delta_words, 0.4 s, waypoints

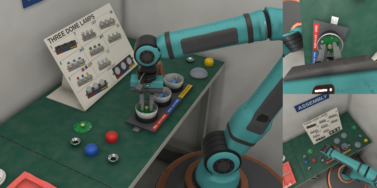R 19 754 1018, 0 100 0, -100 0 8, 20. Camera 1612, 0 57 82, 100 0 0

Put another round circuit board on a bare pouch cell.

R left 5 up 18 near 1 tipaway 0
